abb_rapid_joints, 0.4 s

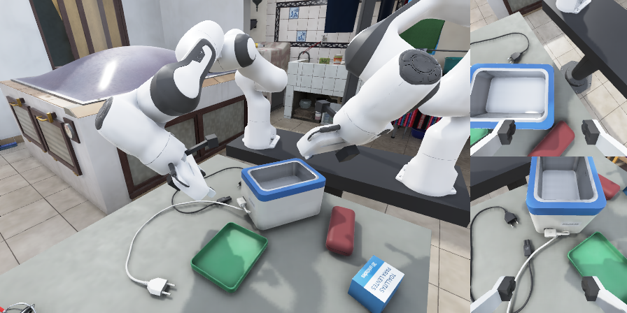R joints -1 53 14 62 18 97 44, 702 -174 127, -54 39 -74, 59 81 0, 80. L joints -37 16 63 123 26 59 65, 505 65 197, -35 -49 -80, -81 58 0, 80. Camera 1096 179 475, -74 -49 -46, -55 84 -1
T_ROB_R: MoveAbsJ [-0.8,52.9,14.0,61.5,18.2,96.6,43.8], vmax, fine, tool0;
T_ROB_R: g_MoveTo 79.7;
T_ROB_L: MoveAbsJ [-37.4,15.9,63.4,123.4,25.9,58.7,64.9], vmax, fine, tool0;
T_ROB_L: g_MoveTo 80.0;

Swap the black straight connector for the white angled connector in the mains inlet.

T_ROB_L: MoveAbsJ [-39.3,13.7,63.9,121.4,27.1,63.1,64.5], vmax, fine, tool0;
